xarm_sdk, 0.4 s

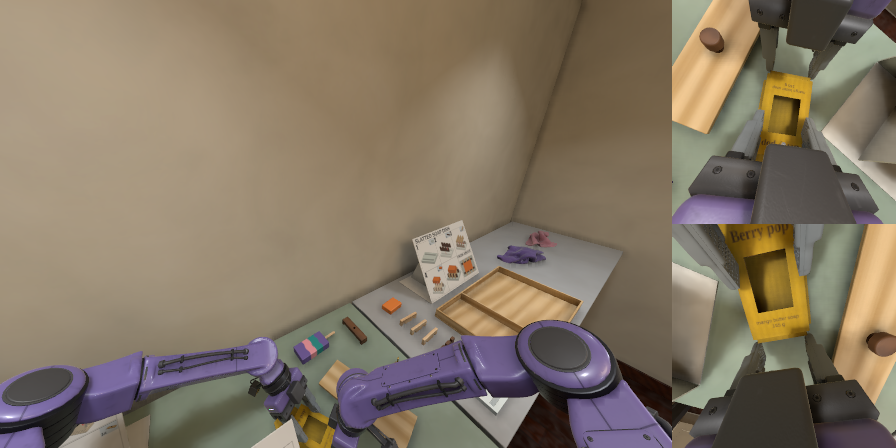R 426 -7 895, 5 11 -99, 93 -36 0, 58. L 462 86 911, -21 -54 -82, -93 36 0, 55. Base. Camera 141 3 1587, 92 3 -39, 4 -100 0
right.set_servo_cartesian([425.7, -6.9, 894.8, 179.8, -7.0, 68.9])
right.set_gripper_position(521)
left.set_servo_cartesian([462.2, 85.6, 911.3, -179.9, -35.1, -111.4])
left.set_gripper_position(498)
base.move(0.0, 0.0, 0.0)

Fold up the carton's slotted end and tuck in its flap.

right.set_servo_cartesian([428.4, 1.1, 897.2, 180.2, -4.4, 68.9])
left.set_servo_cartesian([461.4, 84.9, 906.3, -179.9, -35.0, -111.6])
base.move(0.1, 0.0, 0.0)
